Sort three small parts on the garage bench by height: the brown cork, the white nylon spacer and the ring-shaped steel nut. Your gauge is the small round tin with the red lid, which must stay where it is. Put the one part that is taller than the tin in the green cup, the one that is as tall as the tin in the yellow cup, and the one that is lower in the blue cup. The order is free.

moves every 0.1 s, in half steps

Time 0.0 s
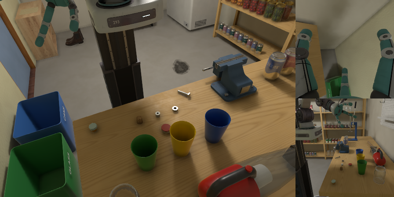C543 R446532341483539409401491515119t500431623i559534623m441534623e461461421

R498500499t500501500i499500500m501500500
R503508499504498500500t500512500i490494500m510494500
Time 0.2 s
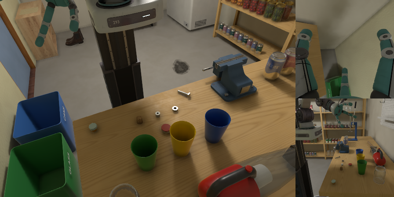C543 R446532341483539410401491514119t500432623i559534623m441534623e461461421

R509522501512496500500
R521546503521492500500t500511499i491495499m509495499
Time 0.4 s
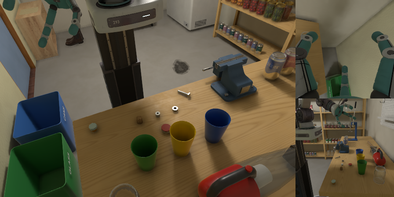C543 R447534341484542411401491513105t500441624i551530624m449530624e461461420

R532572505526486503500t500507499i491495499m509495499
R541590505529482505500t500506500i490494500m510494500
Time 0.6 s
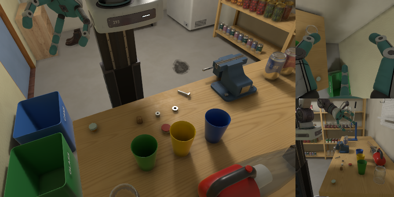C543 R450541342487550414401489508096t500445623i547527623m453527623e461462417

R544596507529482505500t500505500i489494500m510494500
R546598513526480506500t500505500i489494500m511494500
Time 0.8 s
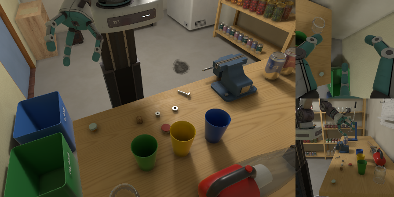C543 R456553342493560420401486499081t500449623i539523623m460523623e462465410

R545600517524480507500t500506500i490494500m510494500
R544600519521480508500t500508500i490494500m510494500
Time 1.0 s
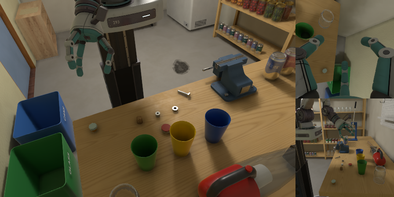C543 R461564344496566425402483490070t500453623i533519623m466519623e463470403

R543598521521480508500t500509500i491495500m509495500
R543598525517480507500t500509500i496497500m504497500
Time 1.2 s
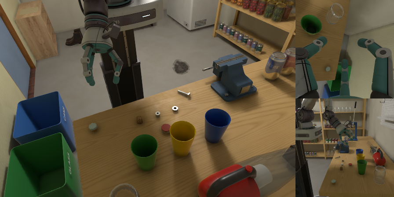C543 R465574346500571429403481482058t500459623i528516623m471517623e465476395

R541598529514478508500t500511500i496498500m504498500
R540598535509478508500t500501500
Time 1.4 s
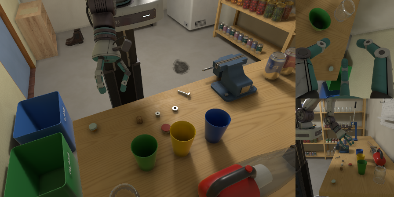C543 R469584349503574432406479474052t500465623i527516623m473516623e467484388

R538596538508480507500t500507499i488493497m512493497
R535596543500480507500t500505500i499500500m501499500
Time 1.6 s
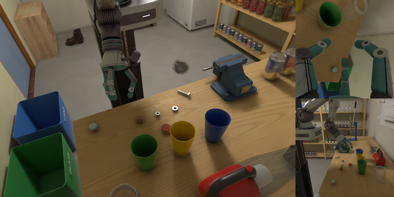C543 R473594353505575434408478467043t500466623i522513622m478513622e470493381

R534594550493478508500t500505500
R530592557490478506500t500503500i499500500m501500500
